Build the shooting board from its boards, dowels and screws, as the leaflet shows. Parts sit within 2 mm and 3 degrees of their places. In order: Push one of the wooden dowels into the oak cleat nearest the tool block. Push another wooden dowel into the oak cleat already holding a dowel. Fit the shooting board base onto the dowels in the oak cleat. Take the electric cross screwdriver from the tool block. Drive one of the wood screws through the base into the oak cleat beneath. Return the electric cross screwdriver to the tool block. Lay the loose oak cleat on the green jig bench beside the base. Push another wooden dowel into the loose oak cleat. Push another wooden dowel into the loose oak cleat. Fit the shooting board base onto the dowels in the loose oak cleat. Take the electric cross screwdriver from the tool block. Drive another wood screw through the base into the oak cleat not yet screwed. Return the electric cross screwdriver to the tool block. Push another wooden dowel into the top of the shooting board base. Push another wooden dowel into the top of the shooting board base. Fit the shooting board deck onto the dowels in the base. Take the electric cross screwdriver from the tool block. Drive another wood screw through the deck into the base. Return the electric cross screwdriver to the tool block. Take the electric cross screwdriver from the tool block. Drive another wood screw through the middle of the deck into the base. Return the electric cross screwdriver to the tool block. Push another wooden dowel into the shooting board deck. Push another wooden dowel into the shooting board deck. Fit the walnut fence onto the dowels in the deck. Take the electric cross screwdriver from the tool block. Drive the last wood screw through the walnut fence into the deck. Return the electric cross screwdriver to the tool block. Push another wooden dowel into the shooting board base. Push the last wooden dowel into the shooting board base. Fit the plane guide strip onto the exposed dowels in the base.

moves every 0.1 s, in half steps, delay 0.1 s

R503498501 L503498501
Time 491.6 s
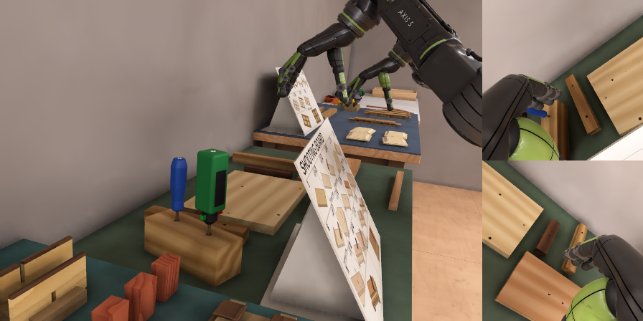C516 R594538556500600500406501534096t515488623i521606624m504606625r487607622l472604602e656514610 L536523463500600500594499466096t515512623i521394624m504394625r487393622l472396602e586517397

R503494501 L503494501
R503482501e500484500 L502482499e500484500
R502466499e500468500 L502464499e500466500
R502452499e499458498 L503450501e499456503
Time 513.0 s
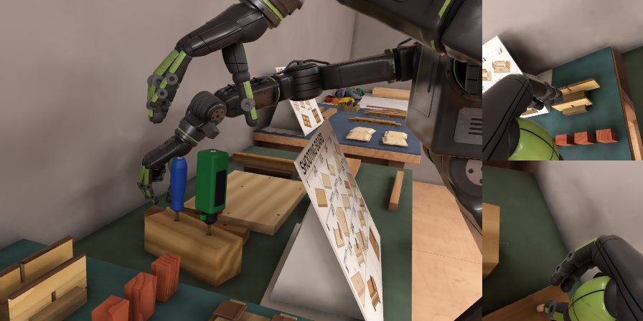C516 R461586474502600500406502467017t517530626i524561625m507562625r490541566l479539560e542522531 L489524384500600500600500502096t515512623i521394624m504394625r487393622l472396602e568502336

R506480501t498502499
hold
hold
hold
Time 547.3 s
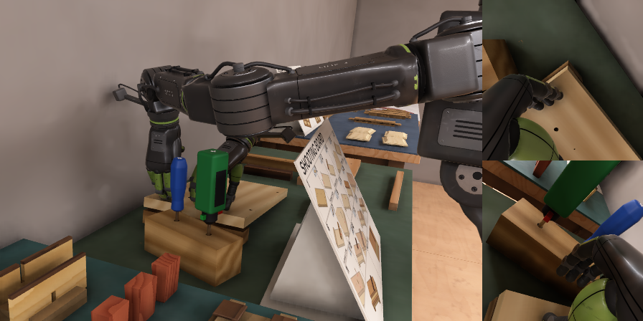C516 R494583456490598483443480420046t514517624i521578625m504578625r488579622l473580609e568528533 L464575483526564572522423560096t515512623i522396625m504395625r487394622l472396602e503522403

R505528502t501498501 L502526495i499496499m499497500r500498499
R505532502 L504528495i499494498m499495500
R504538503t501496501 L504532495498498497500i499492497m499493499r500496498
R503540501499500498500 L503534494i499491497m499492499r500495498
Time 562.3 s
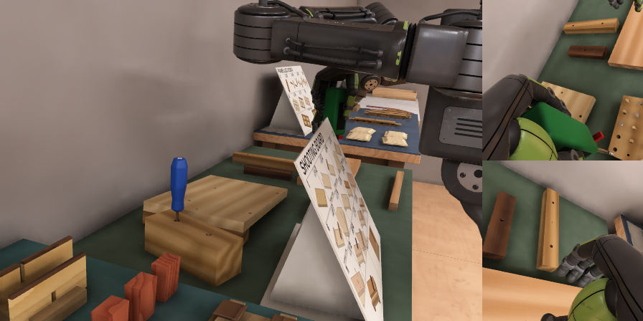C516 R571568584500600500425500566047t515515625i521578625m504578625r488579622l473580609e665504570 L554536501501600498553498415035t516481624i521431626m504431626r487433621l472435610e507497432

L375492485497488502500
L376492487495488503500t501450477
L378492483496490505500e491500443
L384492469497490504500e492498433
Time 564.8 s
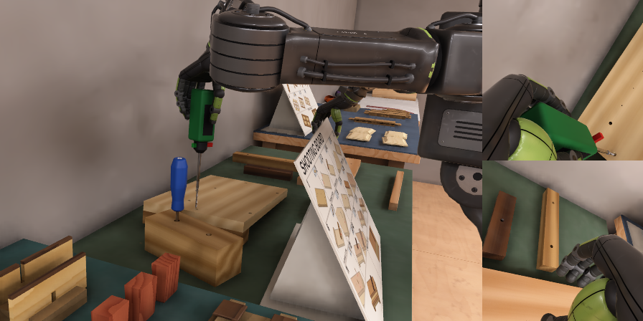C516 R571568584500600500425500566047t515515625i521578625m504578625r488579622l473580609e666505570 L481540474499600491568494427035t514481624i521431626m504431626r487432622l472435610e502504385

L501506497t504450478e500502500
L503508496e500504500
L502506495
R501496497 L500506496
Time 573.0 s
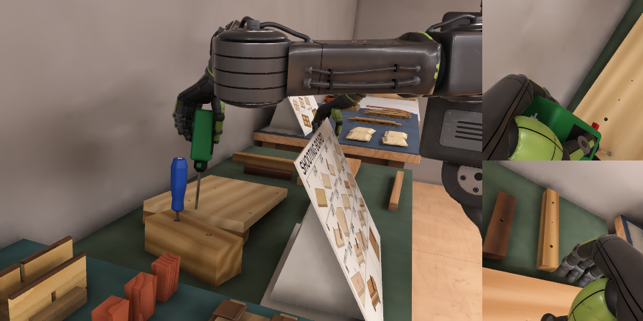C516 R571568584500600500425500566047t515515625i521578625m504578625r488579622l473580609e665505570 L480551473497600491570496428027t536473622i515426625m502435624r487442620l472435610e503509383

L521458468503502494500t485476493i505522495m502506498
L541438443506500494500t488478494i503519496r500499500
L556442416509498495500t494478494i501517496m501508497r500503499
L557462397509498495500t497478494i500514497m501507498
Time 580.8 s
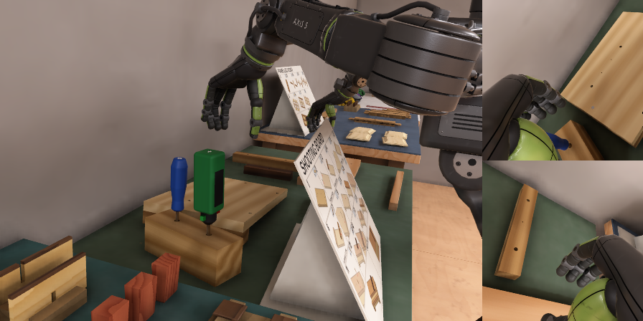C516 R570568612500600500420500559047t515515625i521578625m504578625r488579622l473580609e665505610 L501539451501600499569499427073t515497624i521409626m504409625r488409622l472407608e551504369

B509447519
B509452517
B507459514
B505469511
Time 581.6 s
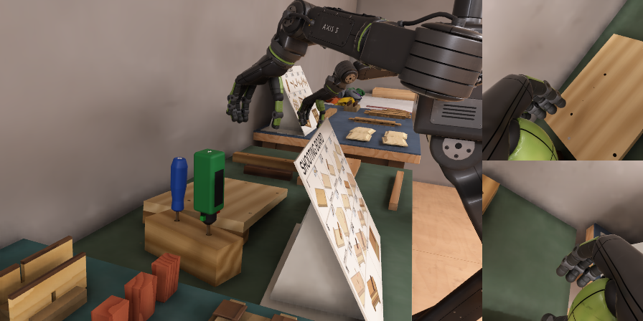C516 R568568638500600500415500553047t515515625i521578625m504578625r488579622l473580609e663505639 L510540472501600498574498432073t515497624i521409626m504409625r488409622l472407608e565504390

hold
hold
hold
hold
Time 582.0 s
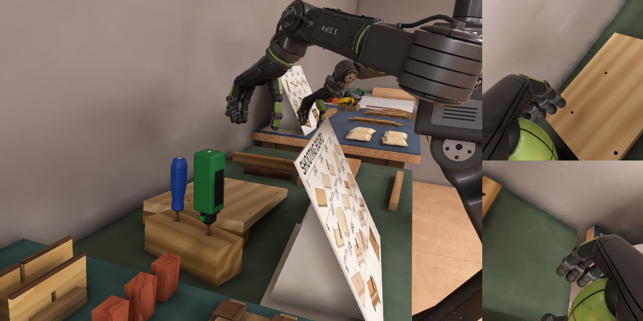C516 R567568637500600500415500553047t515515625i521578625m504578625r488579622l473580609e663505638 L510540471501600499574498432073t515497624i521409626m504409625r488409622l472407608e564504390

hold
hold
hold
Rt500498500i500503501m500501500
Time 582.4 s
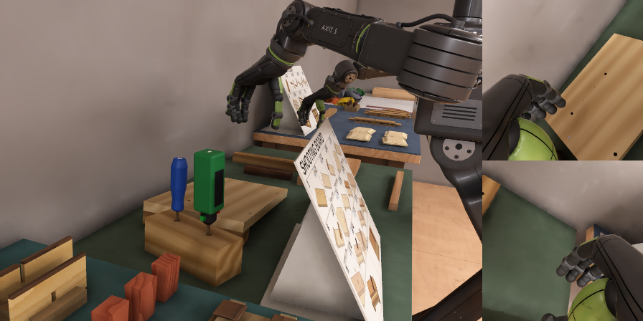C516 R567568637500600500415500553047t515515625i521578625m504578625r488579622l473580609e663505638 L510540472501600499574498432073t515497624i521409626m504409625r488409622l472407608e564504390

Rt500491501i501511502m500507501r500491498l500496500
Rt500481501i502519501m501517502r501472482l503478494
Rt500477498i502519499m502523500r502462458l507460475
Rt500482497i502516497m502520499r502475452l506466458
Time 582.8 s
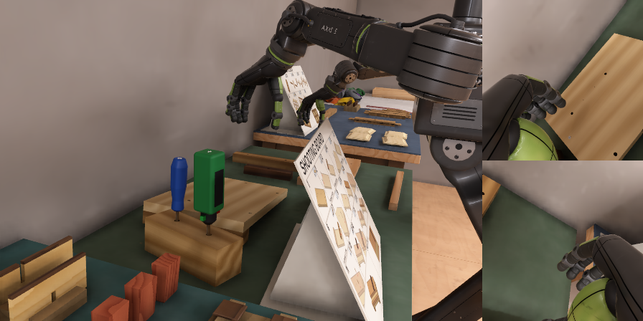C516 R567568637500600500415500553068t515505626i522590627m505586627r488565617l474572609e663505638 L510540472501600499574498432073t515497624i521409626m504409625r488409622l472407608e564504390

Rr501492466l503484462
Rm500505499l500499477
Rr500500495l500500493
Rt500503501i500497501m500497500l500501496 L502496499
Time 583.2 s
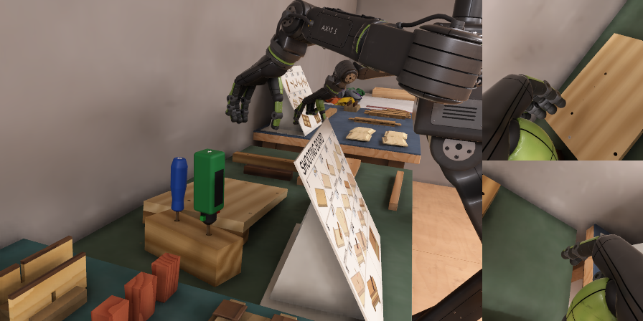C516 R567568637500600500415500553096t515488623i524606624m506606625r490540567l479539562e663505638 L510540472501600499574498432073t515497624i521409626m504409625r488409622l472407608e564504390

R499484496500496500500t500512501i500488501m500488500 L501482497500498500500
R493470494500488500500t500511501m500488500 L497464492500496500500
R477484483500466500500t500512500i500489500m500489500 L477472466501474502500
R455512470500440500500t500508500m500494500 L453496436501446502500
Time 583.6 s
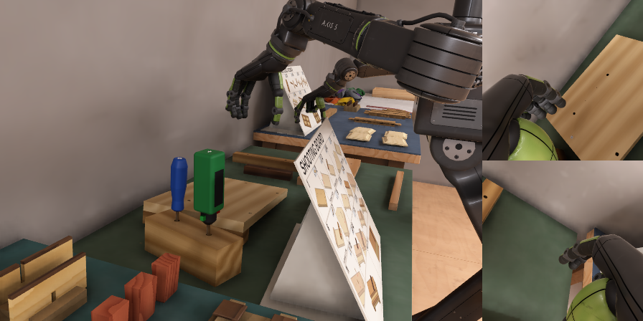C516 R567565637500600500413500550082t515498625i524594626m506596625r490540566l478539560e663505638 L510536471501600499575498433073t515497624i521409626m504409625r488409622l472407608e564503391

R445530461500426500500t500511501i500495501m500494500l500500499 L444512423503434501500
R440534460500422500500t500503500i500499500m500498500l501500500 L445516427503438501500
R440534460500420500500t500502500i500498500m500496500 L458514443500452500500
R440534460500420500500i500499499 L471508462498466501500
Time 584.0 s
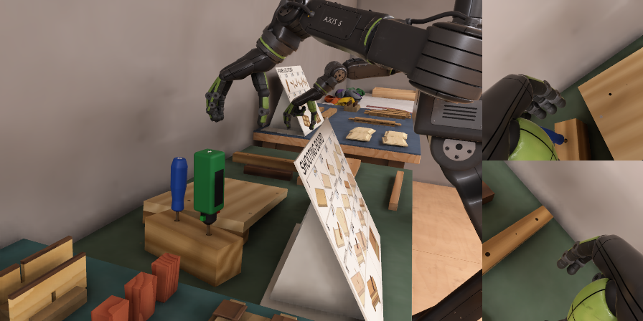C516 R556570629501600500400501502065t515508625i524588626m506589625r490540566l478539559e654508640 L499537457500600500595500470073t515497624i521409626m504409625r488409622l472407608e567503389

R443532461501420502500i500498500m500497500 L487504481499482503500
R445532461501420502500t500505500i500499500m500497500 L497500492
R445532461500422500500t501524497i499490500m500488498r500501498l500500498e396532483 L503498497500500500500
R444532459500420500500t500503500i500499500m500498500r500501500l500499500e385532472
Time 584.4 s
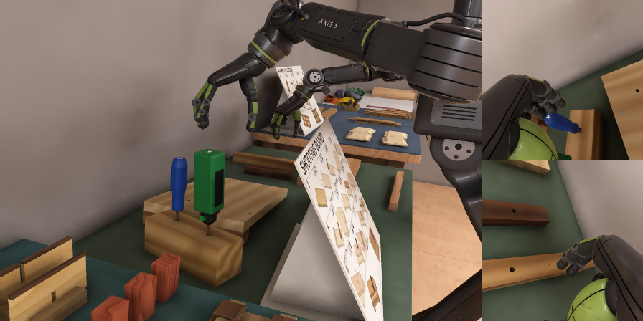C516 R543578621501600500416500446062t515509625i524587626m506585625r490540566l479539560e635514640 L495539451500600500599500486073t515497624i521409626m504409625r488409622l472407608e567503389

R445528461501424502500t500492500m500504500r500500501l500500501
R453528466501434502500l500500501
R470530477500456500500t500493500m500503500
R488532490500476500500
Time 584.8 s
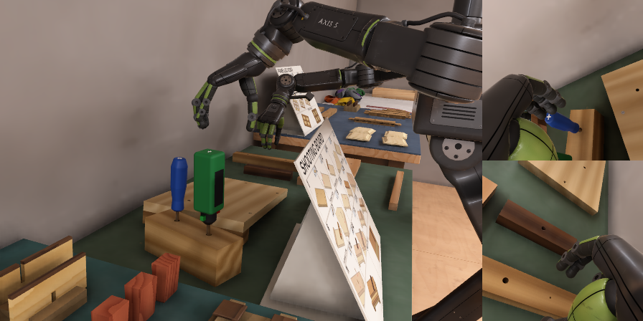C516 R531585613500600500456500410059t515510625i523585626m506585625r490540566l479539560e612521632 L495539451500600500599500486073t515497624i521409626m504409625r488409622l472407608e567503389

R497522499
L505496502
hold
hold
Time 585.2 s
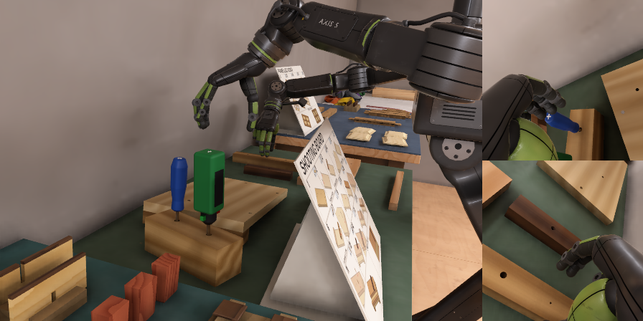C516 R529590611500600499466499406062t515508625i523585626m506585625r490540566l479539560e606524629 L495539451500600500599500486073t515497624i521409626m504409625r488409622l472407608e567503389

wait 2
R503498501
R503498503
R503498503
hold
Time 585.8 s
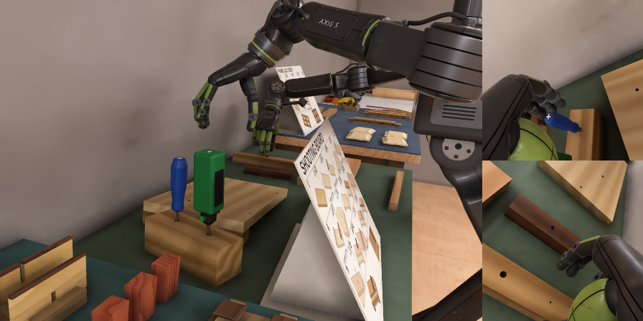C516 R529590612500600500466500406062t515508625i523585626m506585625r490540566l479539560e606524629 L495539451500600500599500486073t515497624i521409626m504409625r488409622l472407608e567503389

hold
R501518504500498500500
R498536507t500505500i500497500m500495500
R500542504
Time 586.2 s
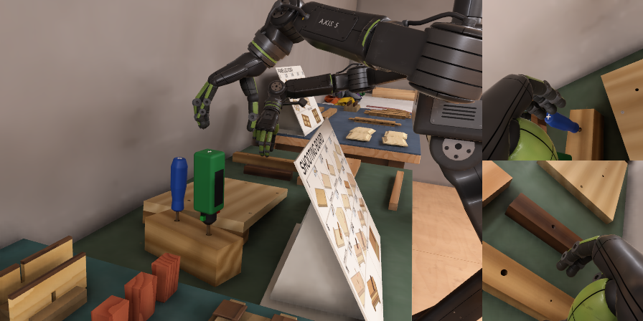C516 R529591612500600500466500406062t515508625i523585626m506585625r490540566l479539560e606525628 L495539451500600500599500486073t515497624i521409626m504409625r488409622l472407608e567503389

R501534502t500505500i500497500m500495500
R503520501t500504500i500496500m500495500
Rt500504500i500496500m500495500
R502498499t500504500i500495500m500495500
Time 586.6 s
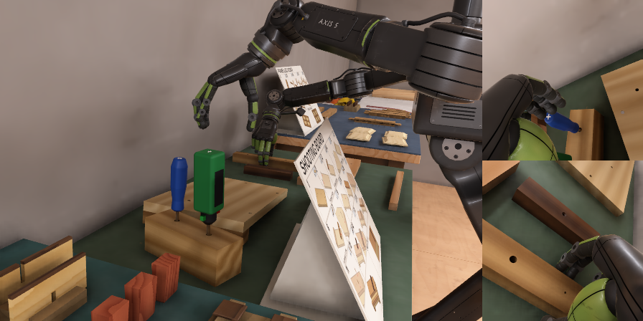C516 R528599613500600499466499406051t515514625i523582626m506579625r490540566l479539560e603529626 L495539451500600500599500486073t515497624i521409626m504409625r488409622l472407608e567503389

Rt500504500i500495500m500495500
Rt500504500i500494500m500495500
Rt500504500i500494500m500495500
Rt500504500i500494500m500501500
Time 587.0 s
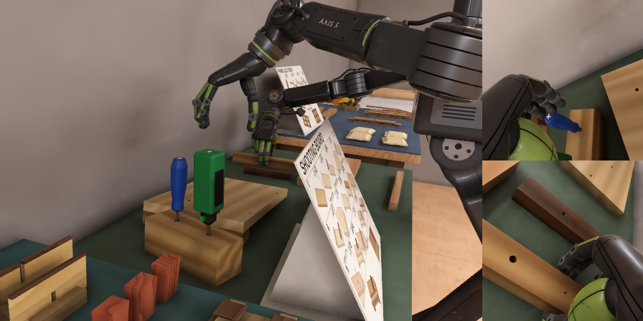C516 R528599613500600499466500406040t515519625i523575626m506573625r490540566l479539560e603529626 L495539451500600500599500486073t515497624i521409626m504409625r488409622l472407608e567503389

Rt500499500i500493500m500501500
Rt500505499i500497499m500497499
Rt501513497i499494498m500492498r500500497l500500498
Rt501522495i499491497m500490497l501500497
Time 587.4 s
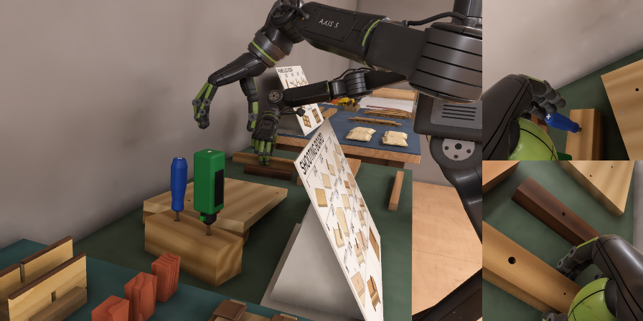C516 R528599613500600499466500406037t515519625i524571626m506572625r490540566l479539560e603529626 L495539451500600500599500486073t515497624i521409626m504409625r488409622l472407608e567503389

Ri499490497r500500497
R502494499t502521495i499489497m499490497r500500497l501501497
R502476499i499489498r500500497
R503456490r500500497l500500498e507474514
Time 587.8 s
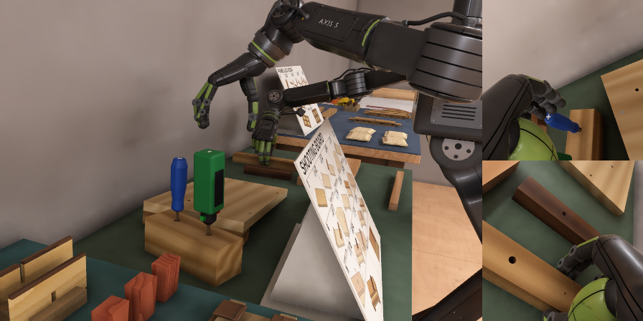C516 R528599613500600500466500406035t515521624i524571625m506571625r490540562l479539556e603529626 L495539451500600500599500486073t515497624i521409626m504409625r488409622l472407608e567503389

R511448455r500500497l500500498
R523448417
R528454391r500501498l500501498
R529462387
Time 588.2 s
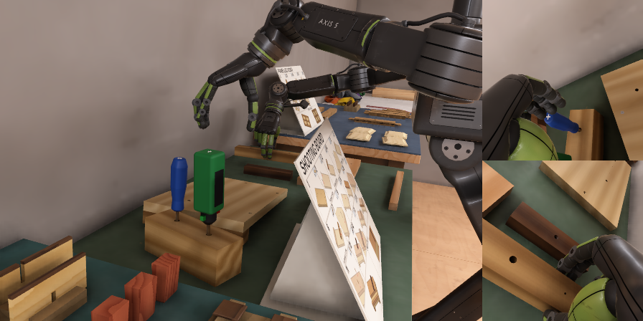C516 R531589604500600500467500406035t515521624i524570626m506571625r490540559l479540554e608524630 L495539451500600500599500486073t515497624i521409626m504409625r488409622l472407608e567503389

R525472382500502500500e501488504
R516482381r500501498l500501499e483492494
R494506387e459508477
R474530395e440520460
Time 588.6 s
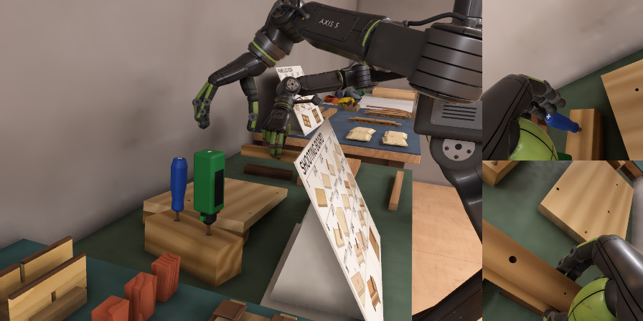C516 R536584579500600501466501406035t515521624i524570626m506571625r490541557l478541552e609521631 L495539451500600500599500486073t515497624i521409626m504409625r488409622l472407608e567503389

R467546412500502500500t501521495r499502499e440526454
R470550430e449528455
R484546461
R498538488
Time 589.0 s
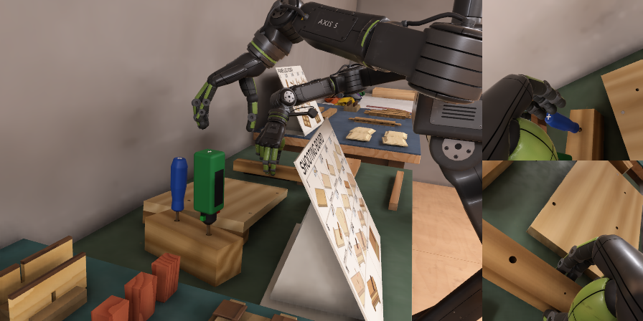C516 R529593559501600501465501406035t515521624i524570626m506571625r490543556l478542551e596526622 L495539451500600500599500486073t515497624i521409626m504409625r488409622l472407608e567503389

R503522503
R503512503
hold
R503502501
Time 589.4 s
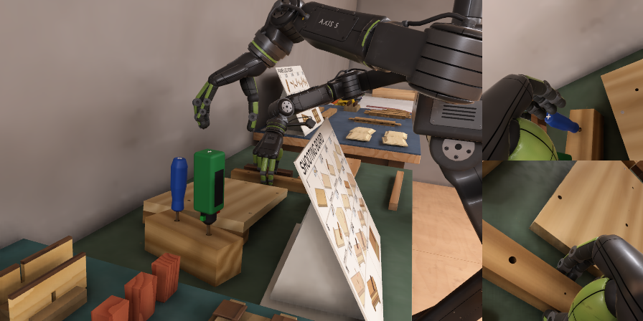C516 R529598557500600500465500406035t515521624i524570626m506570625r490543556l478542551e595530620 L495539451500600500599500486073t515497624i521409626m504409625r488409622l472407608e567503389

hold
hold
R503502501
hold
R503496501
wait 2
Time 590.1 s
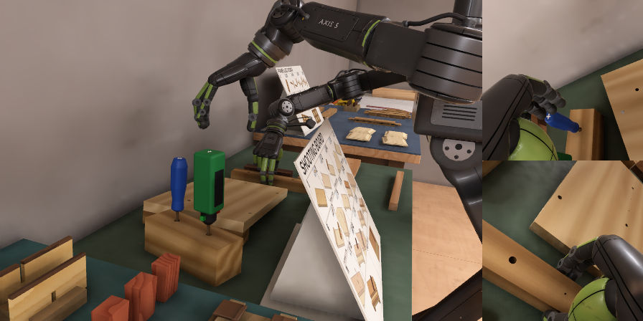C516 R529598557500600500465500406035t515521624i524570626m506570625r490543556l478542551e595530620 L495539451500600500599500486073t515497624i521409626m504409625r488409622l472407608e567503389

R503498501
R503496501
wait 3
Rt502520495i499490497m500491497
R503500501t501510498i499495499m500496499
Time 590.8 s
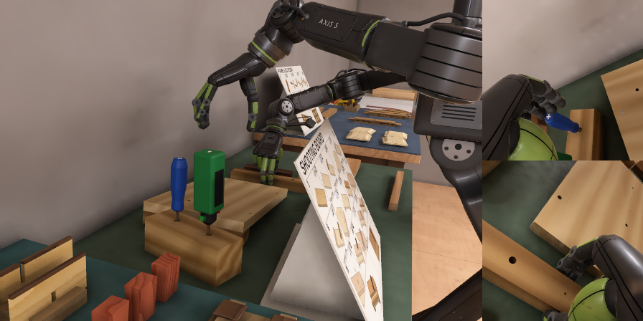C516 R529598557500600500465501406035t515521624i524570626m506570625r490543556l478542551e595530620 L495539451500600500599500486073t515497624i521409626m504409625r488409622l472407608e567503389

R503502501t500499500i500501500m500501500
R503504501t500498500i500503500m500502500
Rt500496500i500504500m500504500
Rt500490500i500512500m500511500r500498502l500499502
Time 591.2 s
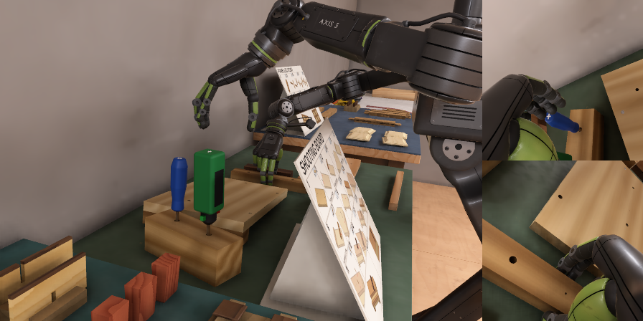C516 R529599557500600500465500406039t515518624i524573626m506572625r490543556l478542551e596530620 L495539451500600500599500486073t515497624i521409626m504409625r488409622l472407608e567503389

Rt500492500i500510500r500499504l501497503
Rt500496500i500506500m500506500r500497504l501498505
Rr500499505
Rr500500504
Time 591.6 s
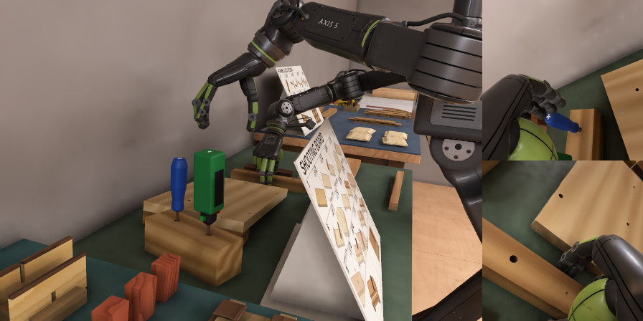C516 R529599557500600500465501406057t515511624i524583626m506582625r490540560l479539555e595530620 L495539451500600500599500486073t515497624i521409626m504409625r488409622l472407608e567503389

Rr500500504l500500502
R502476499r500500502
R502444499r500500502l500500502
R501442502r500500502
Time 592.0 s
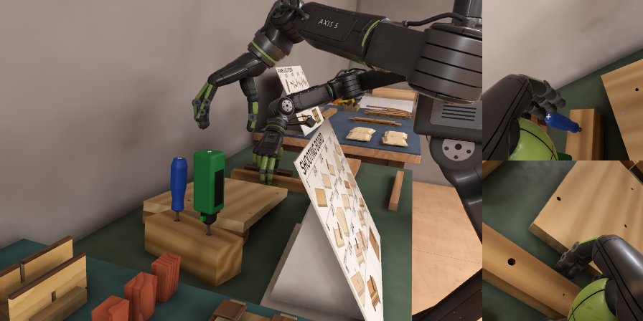C516 R529596557500600500465500406057t515511624i524583626m506582625r490540564l478539558e596530620 L495539451500600500599500486073t515497624i521409626m504409625r488409622l472407608e567503389

R503470501l501500501
R503492501
hold
hold
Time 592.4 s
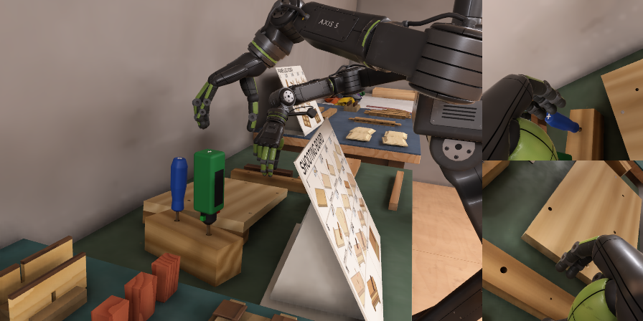C516 R529590557500600501465501406057t515511624i524583626m506582625r490540566l479539559e596526621 L495539451500600500599500486073t515497624i521409626m504409625r488409622l472407608e567503389

R503486501
R503466501
R519456489499514503500
R545462466497536503500
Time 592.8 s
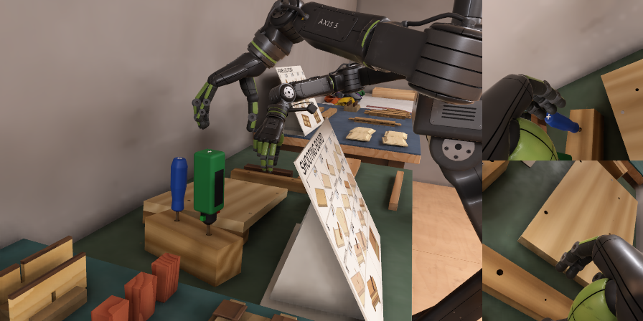C516 R530585557500600500461500408057t515511624i524583626m506582625r490540566l479539559e597524623 L495539451500600500599500486073t515497624i521409626m504409625r488409622l472407608e567503389

R564472453495548504500t500509500i500492500m500492500e536490527
R569484449496552506500t500512500i500488500m500488500e539524518
R568494447496554506500t500512500i500488500m500488500e536562499
R569496445495556504500t500510500i500487500m500488500e530586483
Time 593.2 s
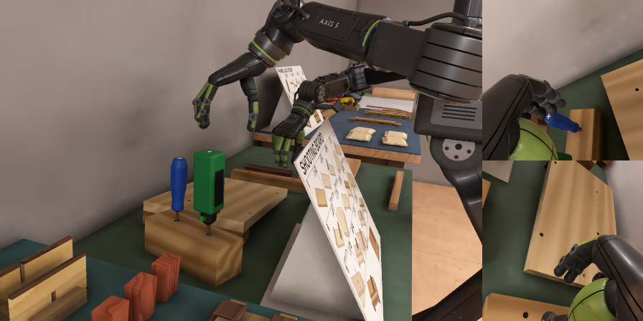C516 R544581546496600499430496428035t515521624i524572626m506571625r490540566l479539559e605528627 L495539451500600500599500486073t515497624i521409626m504409625r488409622l472407608e567503389

R575496438494564507500t500510500i500494500m500493500e515590465
R579496437495568508500t500503500i500493500m500495500
R575494438495564508500t500504500m500497500
R561502452496550506500t500502499i500497499m500499499r500500499
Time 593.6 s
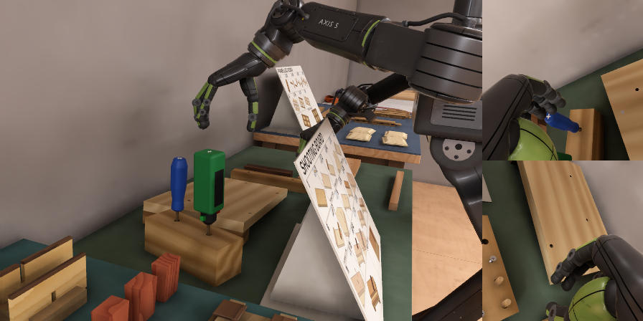C516 R557580534491600497408491463020t515529625i524563626m506564625r490540566l479539559e607543621 L495539451500600500599500486073t515497624i521409626m504409625r488409622l472407608e567503389

R537516473499528503500t500503499i500498499m500498499r500500498l500500499
R515524490500512500500m500499500r500499500l500500501
Rt500501500r500500499l500500499
R503504501t500501500
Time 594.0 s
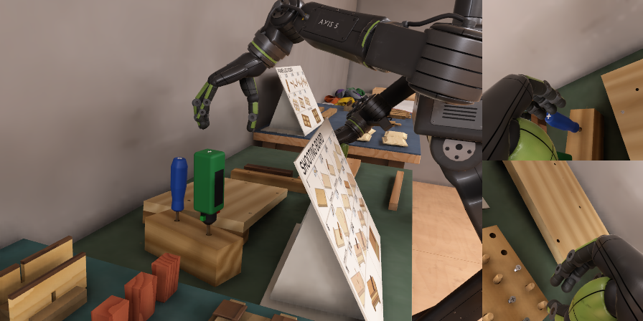C516 R564583529489599497402489482015t515532624i524560625m506562625r490540565l479539559e607555610 L495539451500600500599500486073t515497624i521409626m504409625r488409622l472407608e567503389

Rr500501498l500500498
hold
R505506502
R510518503503502501500r500500499
R512528504t500503500i500496500m500496500r500499503l501500502
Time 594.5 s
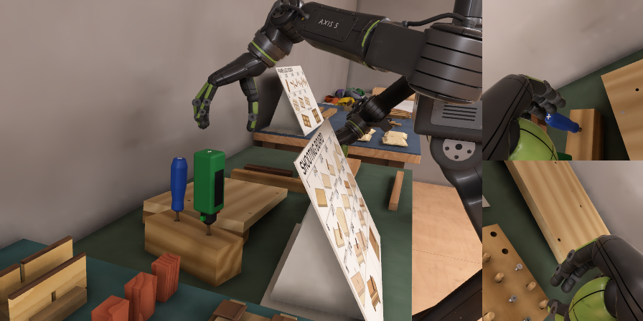C516 R564585529489599497402489481014t515532624i524560625m506562625r490541563l478539557e608556610 L495539451500600500599500486073t515497624i521409626m504409625r488409622l472407608e567503389

R510530503
R505524502i500496500m500495500r500500502e505500502
Rt500503500i500496500m500495500e498498501
R500500500500500500500i500496500m500495500
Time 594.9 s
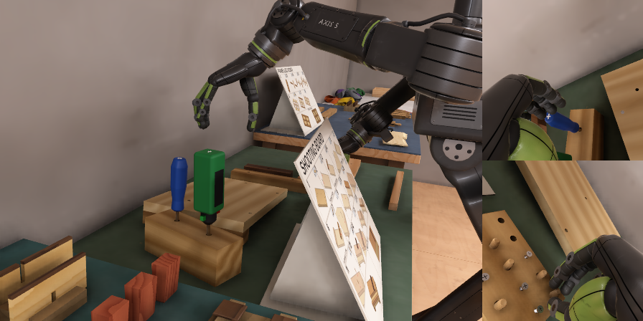C516 R565590530489599498402489482007t515535624i524557625m506558625r490540566l479539559e610557610 L495539451500600500599500486073t515497624i521409626m504409625r488409622l472407608e567503389

Rt500503500i500496500m500495500
Rt500503501i500496500m500496500
Rt500499500i499500500m500500499
Rt500501499i499500499m500500499r500500499l500500499
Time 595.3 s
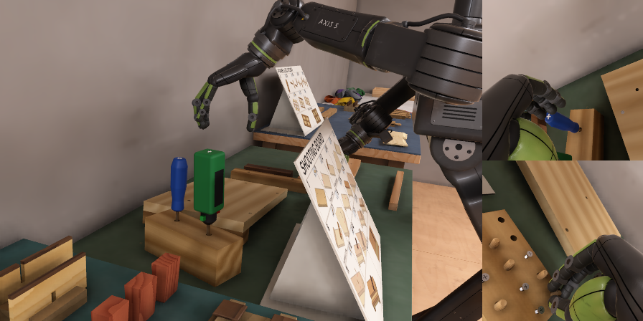C516 R565590529489599498402489482000t515537624i524552626m506552626r490540566l479539559e610557610 L495539451500600500599500486073t515497624i521409626m504409625r488409622l472407608e567503389

R503500501t500503499i499498499m500498499r500500498l500500498
hold
Ri500497500r500501498
hold
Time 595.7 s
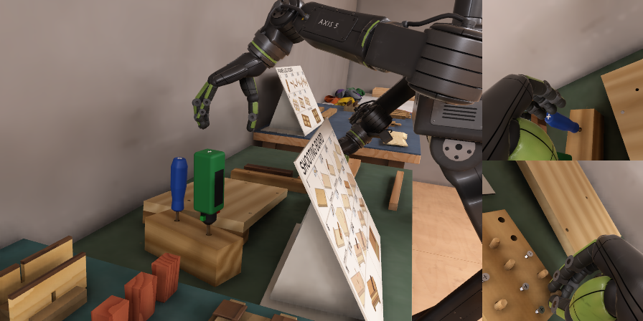C516 R565590529489599498402489482000t515537624i523553625m506552625r490540564l479539558e610557610 L495539451500600500599500486073t515497624i521409626m504409625r488409622l472407608e567503389

hold
R503488501
R503478501
R503468501
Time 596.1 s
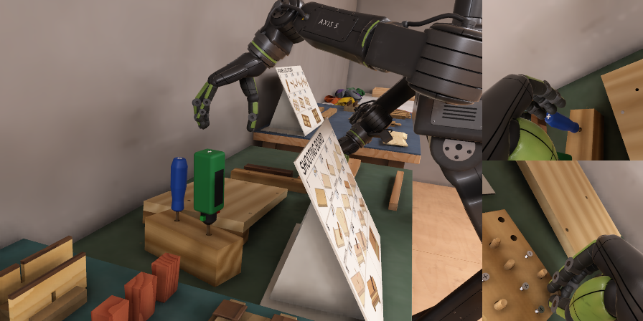C516 R565589529489599498402489482000t515537624i524552626m506552625r490541563l479539557e609557610 L495539451500600500599500486073t515497624i521409626m504409625r488409622l472407608e567503389

R496464508
R472458529
R443458553
R415472565e496444546
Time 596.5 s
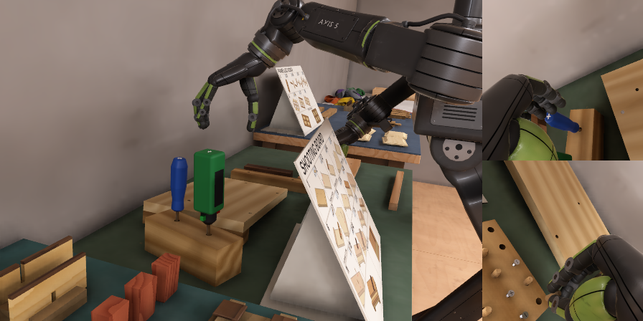C516 R563583532489599499402489482000t515537624i524552626m506552625r490541563l479539557e607554612 L495539451500600500599500486073t515497624i521409626m504409625r488409622l472407608e567503389

R400486569499500503500e496446542
R393494569e497456531
R395496569499500503500e492464520
R393494569e488468513
